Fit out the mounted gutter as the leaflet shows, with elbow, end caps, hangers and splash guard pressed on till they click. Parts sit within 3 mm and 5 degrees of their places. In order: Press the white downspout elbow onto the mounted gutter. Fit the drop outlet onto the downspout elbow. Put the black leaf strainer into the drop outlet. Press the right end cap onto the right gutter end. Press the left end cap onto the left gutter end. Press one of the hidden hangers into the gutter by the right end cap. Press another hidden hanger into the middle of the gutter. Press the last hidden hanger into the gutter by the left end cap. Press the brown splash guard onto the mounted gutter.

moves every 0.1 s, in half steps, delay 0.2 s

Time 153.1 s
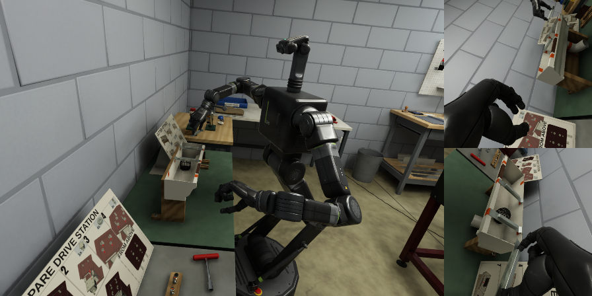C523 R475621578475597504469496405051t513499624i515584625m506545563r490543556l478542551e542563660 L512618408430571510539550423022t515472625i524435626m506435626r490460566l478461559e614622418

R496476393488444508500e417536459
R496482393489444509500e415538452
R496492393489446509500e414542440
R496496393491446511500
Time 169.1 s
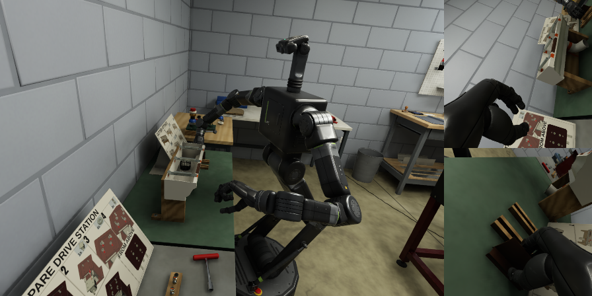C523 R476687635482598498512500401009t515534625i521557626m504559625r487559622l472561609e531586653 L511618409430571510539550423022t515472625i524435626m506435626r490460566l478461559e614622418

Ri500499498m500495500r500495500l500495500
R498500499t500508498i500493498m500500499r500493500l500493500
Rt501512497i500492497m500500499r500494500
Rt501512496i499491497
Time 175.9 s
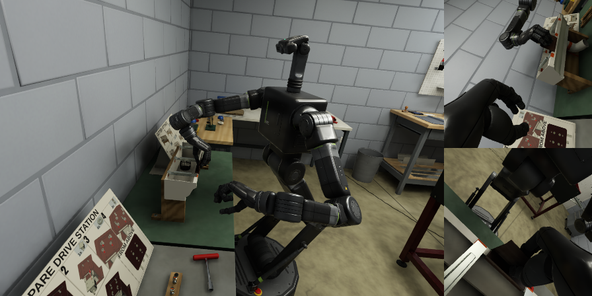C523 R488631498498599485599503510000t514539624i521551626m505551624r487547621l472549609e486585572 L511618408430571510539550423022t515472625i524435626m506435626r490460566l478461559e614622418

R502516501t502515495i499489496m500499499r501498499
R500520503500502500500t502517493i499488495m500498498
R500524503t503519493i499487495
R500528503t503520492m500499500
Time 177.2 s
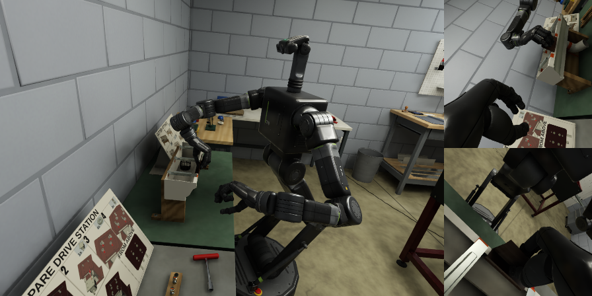C523 R488632498497599484599504509000t515539624i524551626m504550623r488548621l472549609e486586572 L512618408430571510539550423022t515472625i524435626m506435626r490460566l478461559e614622418

hold
R499492504
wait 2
Rt500510497i498493498r500499499
Rt500499500i500501500m500499500r500499500
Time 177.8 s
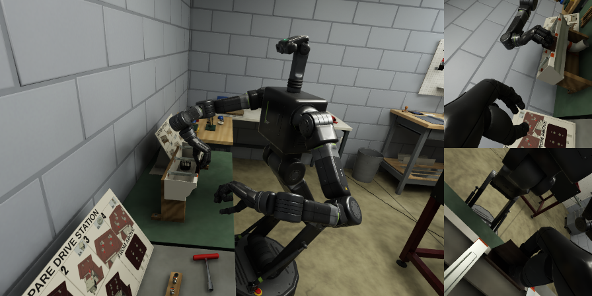C523 R488632498498599485600503509000t516539624i524551626m504551624r488548622l472549609e486586572 L511618408430571510539550423022t515472625i524435626m506435626r490460566l478461559e614622418

Rm500501500r500501500l500501500
Rt500499500i500502501m500502500r500502500l500502500
R500494503t500499500m500503500r500503500l500503500
Rt500498500i500503501m500504500r500503500l500504500
R500496503t500492500i500509499m500510501r501509500l500510500
Rt500490500i499519498m500511501r500514500l500512500
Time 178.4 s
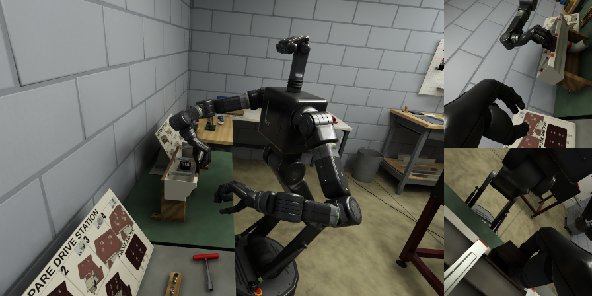C523 R488632498498599485600503509001t516536625i523552626m504552624r488550622l472551609e486586572 L511618408430571510539550423022t515472625i524435626m506435626r490460566l478461559e614622418

Rt500494500i499517500r500511500l502509500
Ri498507500m500505501r499508500l500508500
Ri498498500l500505500
hold
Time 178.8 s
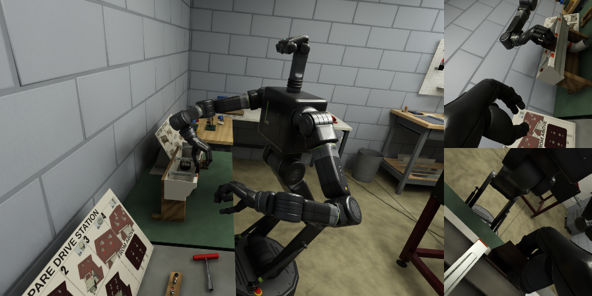C523 R488631498498599485600503509023t515528625i523568625m504563625r488562622l472563609e486585572 L511618408430571510539550423022t515472625i524435626m506435626r490460566l478461559e614622418

R500496503r500501500
R502488504i500499500
R502476507
R502462507e495476506
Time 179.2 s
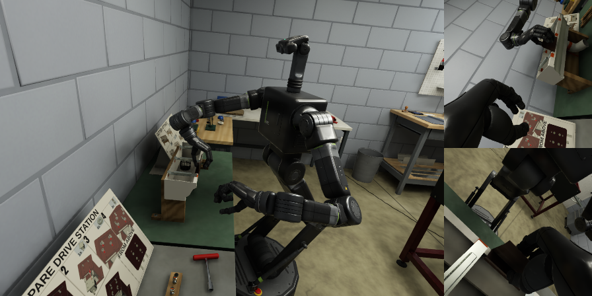C523 R488631498498599485600503509022t515528625i521566625m504565625r487566622l472567609e486585572 L511618408430571510539550423022t515472625i524435626m506435626r490460566l478461559e614622418

R502446510
R502430513
R504428514496502502500t500495500i500505500m500505500r500505500l500506500
R506434511488506508500t500489500i500511500m500511500r500511500l500511500
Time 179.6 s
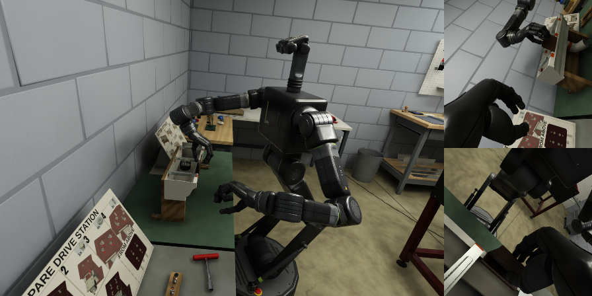C523 R488624499498599485600503509022t515528625i521565626m504565625r487566622l472568609e485581573 L511618408430571510539550423022t515472625i524435626m506435626r490460566l478461559e614622418

R511448509478514513500t500485500i500516500m500516500r500513500l500514500
R514460505469520518500t500482500i500517500m500518500r500515500l500517500
R531476504473518516500t500482500i500518500m500518500r500517500l501513499e502502561
R558490506t500481500i500518500m500518500r500519500l501512497e502502534
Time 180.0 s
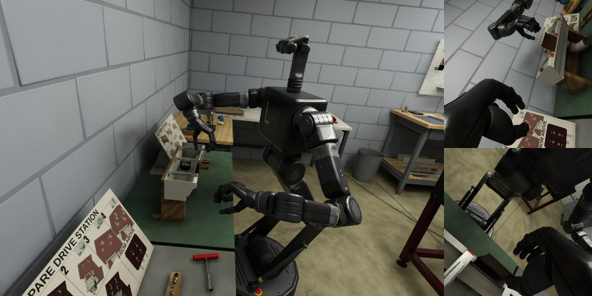C523 R489611500492597477600509504041t515519625i521575626m504575625r487575622l472578609e484577580 L511618408430571510539550423022t515472625i524435626m506435626r490460566l478461559e614622418

R576496514507496495500t500482499i500517499m500517500r500519500l500513494e499494507
R577494528525484484500t500486498i500513498m500514500r500516500e497492479
R563490531530480481500r500509500
R546492527525482484500l499507496
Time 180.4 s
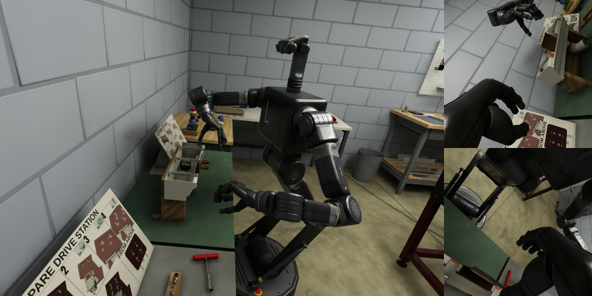C523 R499608501485594468599515496088t515496625i521599626m504598626r487598622l473594608e484577588 L511618408430571510539550423022t515472625i524435626m506435626r490460566l478461559e614622418

R525496520515490489500
R511498509507496495500
hold
hold
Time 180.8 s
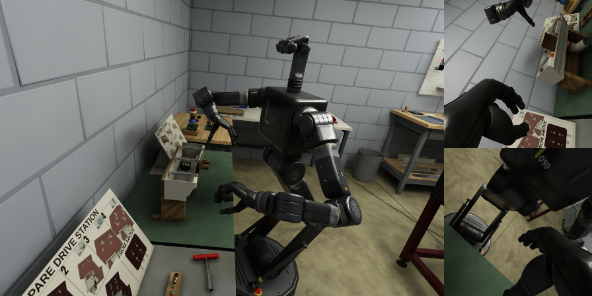C523 R510606507497599484600504509096t515488623i521605624m504606626r487607622l473601604e484576583 L511618408430571510539550423022t515472625i524435626m506435626r490460566l478461559e614622418

R500498503
hold
hold
hold
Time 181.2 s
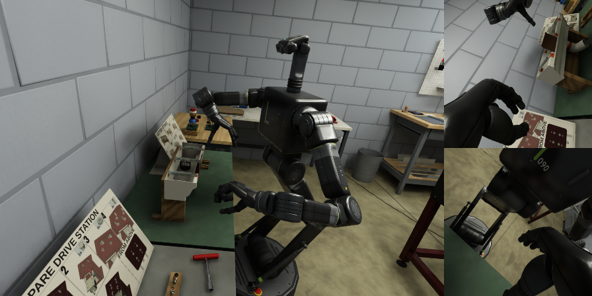C523 R510607507498599485599504510096t515488623i521605624m504606626r487607622l473601604e484576582 L511618408430571510539550423022t515472625i524435626m506435626r490460566l478461559e614622418

hold
hold
hold
hold
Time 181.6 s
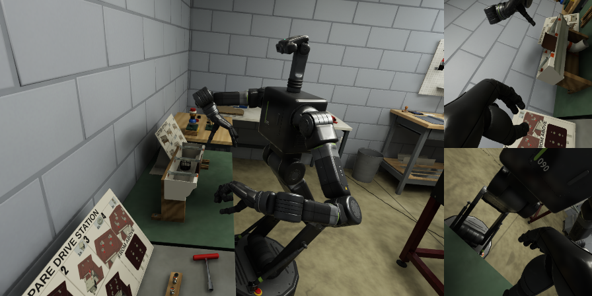C523 R510606507498599485599504509096t515488623i521605624m504606626r487607622l473601604e484576582 L511618408430571510539550423022t515472625i524435626m506435626r490460566l478461559e614622418

hold
hold
hold
hold
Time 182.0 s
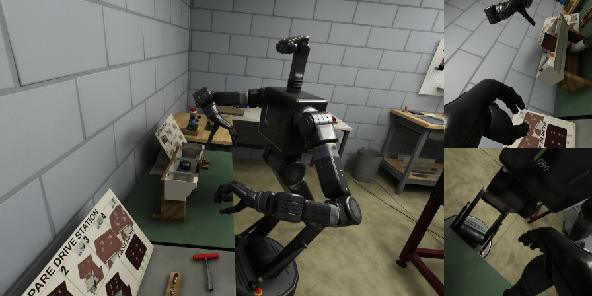C523 R510606507498599485599504509096t515488623i521605624m504606626r487607622l473601604e484576582 L511618408430571510539550423022t515472625i524435626m506435626r490460566l478461559e614622418

done
